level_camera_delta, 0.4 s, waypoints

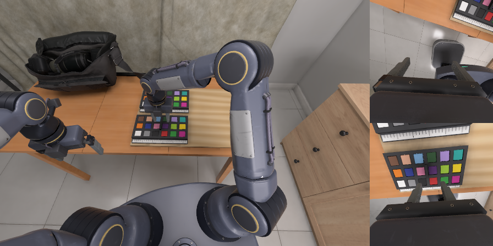R -107 590 414, 0 100 0, 100 0 -2, 49. L -327 465 193, 0 100 0, 99 0 17, 110. Base. Camera 717, 0 83 55, 100 0 0

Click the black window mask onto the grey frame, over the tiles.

R537451454500500500511 L500500500 B500500500
